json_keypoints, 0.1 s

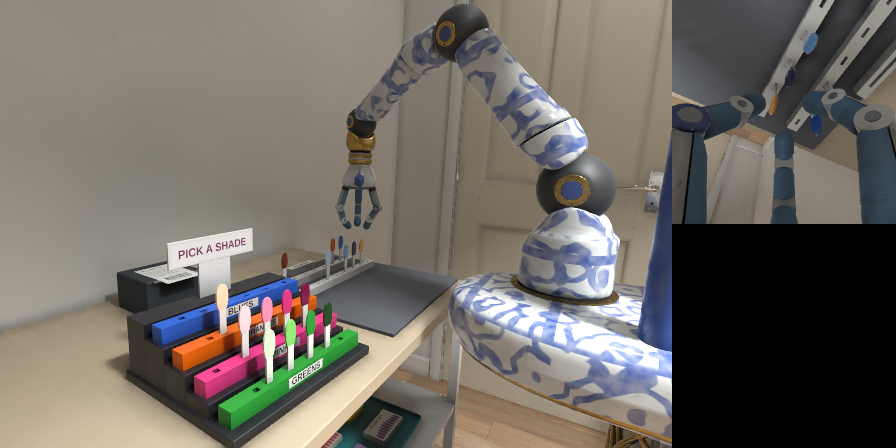R 538 -133 143, 0 1 -100, 100 0 0, 35, tips 0 -26 146, 23 13 147, -22 13 146. Base. Camera 28 758 325, 53 -83 -18, -84 -55 3
{"arm": {"points": [538.1, -134.2, 263.3, 510.6, -133.4, 143.3, 565.9, -133.5, 143.4], "thumb": [0.0, -25.6, 146.3], "index": [22.5, 12.8, 146.7], "middle": [-21.9, 12.7, 146.5]}, "base": [0.0, 0.0, 0.000]}

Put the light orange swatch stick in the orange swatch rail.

{"arm": {"points": [542.9, -159.1, 248.0, 516.3, -159.1, 127.8, 571.6, -159.0, 128.3], "index": [22.4, 13.2, 145.9], "middle": [-22.6, 13.1, 146.0]}, "base": [-0.1, 0.0, 0.000]}
